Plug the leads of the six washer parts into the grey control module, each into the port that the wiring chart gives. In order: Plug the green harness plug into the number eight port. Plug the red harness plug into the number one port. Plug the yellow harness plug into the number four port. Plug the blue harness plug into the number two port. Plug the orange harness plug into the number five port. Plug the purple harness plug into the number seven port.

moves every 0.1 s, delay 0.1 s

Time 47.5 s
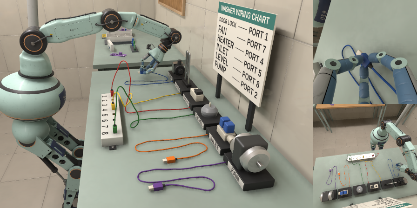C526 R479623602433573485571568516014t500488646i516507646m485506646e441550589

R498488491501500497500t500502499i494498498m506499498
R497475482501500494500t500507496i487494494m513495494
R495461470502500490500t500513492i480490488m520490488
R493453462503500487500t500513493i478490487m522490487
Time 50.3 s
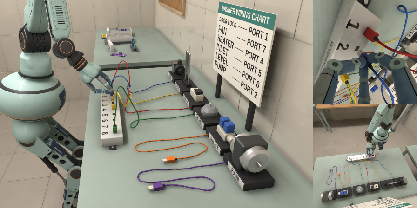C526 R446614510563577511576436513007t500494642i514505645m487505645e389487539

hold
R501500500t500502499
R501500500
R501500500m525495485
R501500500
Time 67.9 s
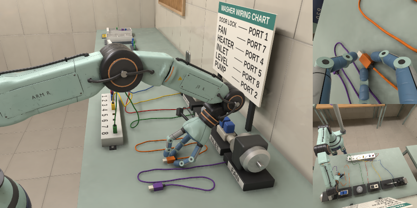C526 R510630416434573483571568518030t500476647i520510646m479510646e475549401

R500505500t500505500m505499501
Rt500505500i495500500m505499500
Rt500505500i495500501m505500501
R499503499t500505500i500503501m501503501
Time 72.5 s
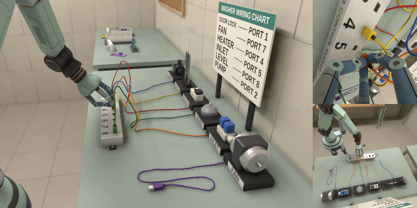C526 R452613477563577511575436514007t500495643i514506646m486505646e409492420

R499503500500499501500
R498504500499499502500t500504498
R499505500m526494484
R500505500i474494484
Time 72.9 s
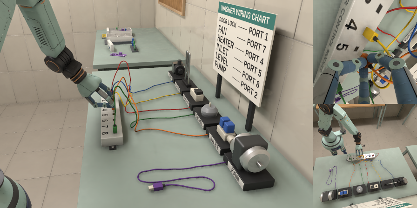C526 R452614477562578511576437515007t500495643i514506646m486505646e410493420

R500505500m527494484
R500506500
R500506500
R500505500t500503498
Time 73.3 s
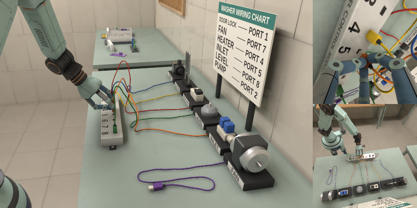C526 R452617477562578511576437515007t500495643i514506646m486505646e410494422

R500505500
R501506500t500503499
R501507500t500502499i473494484
R500507500m527494483
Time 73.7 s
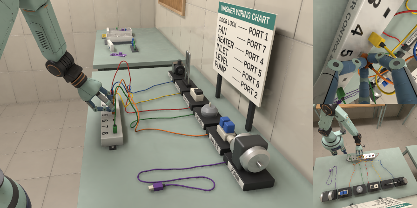C526 R452619477562578511576437515007t500495642i514506646m487506646e410495423

R501508500m527493483
R501508500t500501500
R501508500
R501507500
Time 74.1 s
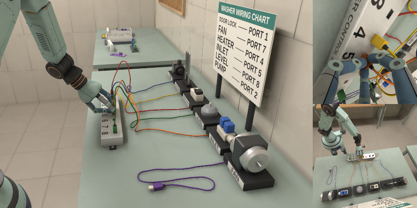C526 R452620477562578511576437515007t500496642i514507646m487507646e411496425

R502508500500500501500
R502509500t500500501
R501500501500500500500t500507496i478488486m522487486
Rm522487486
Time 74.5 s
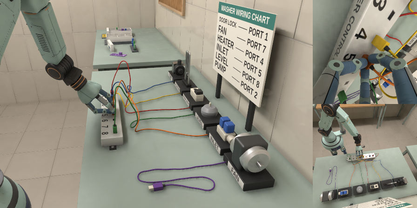C526 R451621477562578512576437515007t500497642i514508646m487508645e411496425

R502502500
Rt500508494m523490486
Rt500508495i477490487
hold
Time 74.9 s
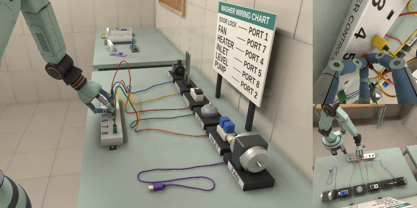C526 R452621477562578512576437515007t500496642i514506646m486506645e411496425

R501501500
R502499500500500501500
R502498500
hold
Rt500509494i477492486m523492487
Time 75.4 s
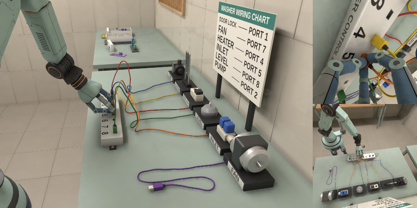C526 R452620477561578512577438515007t500495642i514505646m486505645e411496424

R501499500
hold
Rt500507496i483494491m516494491
R501499500499500501500t500502499i495498498m505498498
R501498500499500503500t500499500i501501500m499501500
R500496499500500503500t500497500i503502500m497502500
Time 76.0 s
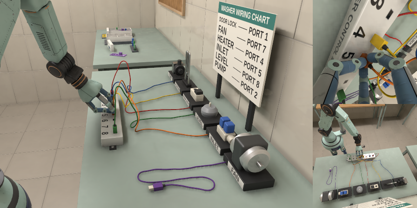C526 R452620477560579511578439516008t500495643i515505646m486505646e411495424

R499494499500500503500t500493501i504503500m496503500
R496489499499500503500t500485502i507507500m492507500
R493481496499500503500t500486503i506507500m495505500
R494463488498500506500t500490502i502504500
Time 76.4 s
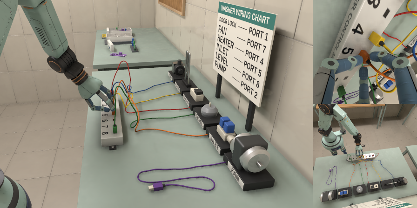C526 R451616477556582511580443516024t500484644i520509646m480509646e411493421

R497447479497500509500m500502500
R501440472497500512500t500498501
R505442468497500513500
R512447464496500515500t500499501
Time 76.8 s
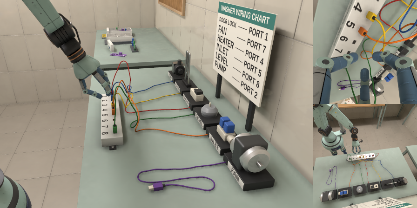C526 R450594468545589509587455518031t500477646i521512646m479512646e407482400

R517453459495500516500
R523461455495499517500
R528468451495499518500
R533478450495499519500
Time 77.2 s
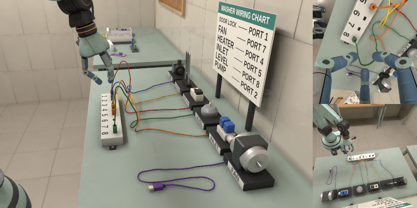C526 R458575449522597504595478521032t500476647i521512646m479512646e402477380

R538486449494499519500
R542494448494500518500
R542502449495500517500
R542509449495500517500
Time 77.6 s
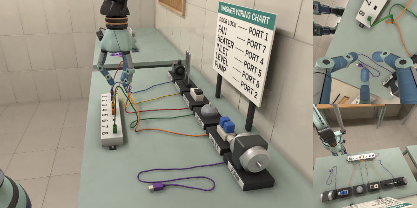C526 R473570427494600498597506522032t500476647i521512646m479512646e406477381

R541516451494499517500
R541526453494499517500
R538534457494499517500
R534542460495499516500
